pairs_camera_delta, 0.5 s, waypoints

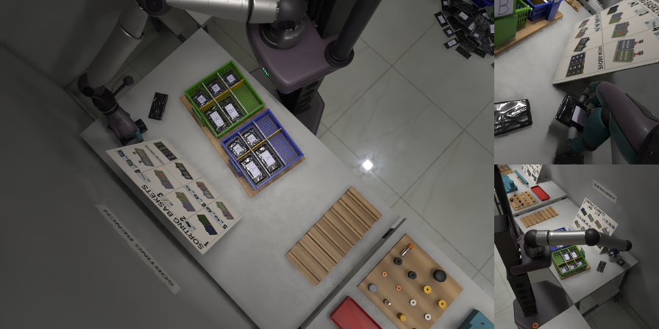R -406 -125 1194, 0 17 99, 55 82 -14, 32, tips 15 14 109, 16 78 109, 6 45 63, -10 43 56, -22 41 51. Base. Camera 1972, 0 -16 -99

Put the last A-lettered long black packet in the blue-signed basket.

position x=+55 y=-29 z=-104 rotation rx=+3.5 ry=-0.1 rz=-6.7 grip=-15 thumb thumb_x=+1 thumb_y=+10 thumb_z=-2 index index_x=+1 index_y=-9 index_z=-2 middle middle_x=+0 middle_y=+0 middle_z=+0 ring ring_x=+0 ring_y=-1 ring_z=+0 little little_x=+1 little_y=-1 little_z=+1 | base forward=+0 left=+0 turn_left=+0.0
